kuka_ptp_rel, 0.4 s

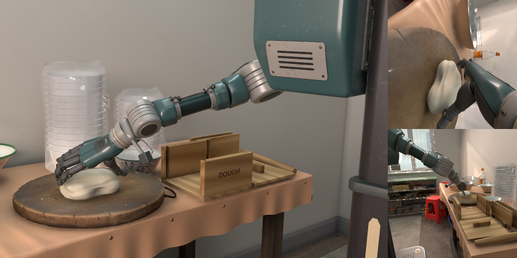R joints 57 18 -88 79 21 -40 7, 621 74 64, 52 -22 -82, 38 93 0, 96, tips 15 -35 108, 21 128 108, 4 129 109, -13 129 106, -31 124 85. Torso joints 698. Base. Camera -353 757 446, 66 -72 -21, -73 -68 2

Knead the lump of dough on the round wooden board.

PTP_REL {A1 -1.36, A2 -0.84, A3 -0.07, A4 -2.48, A5 -1.18, A6 1.88, A7 0.05}
SET_thumb({thumb_x -0.2, thumb_y 5.0, thumb_z 3.8})
SET_index({index_x 0.0, index_y -15.9, index_z 10.7})
SET_middle({middle_x -0.2, middle_y -16.0, middle_z 11.1})
SET_ring({ring_x 0.1, ring_y -15.4, ring_z 10.3})
SET_little({little_x 1.1, little_y -13.1, little_z 11.8})
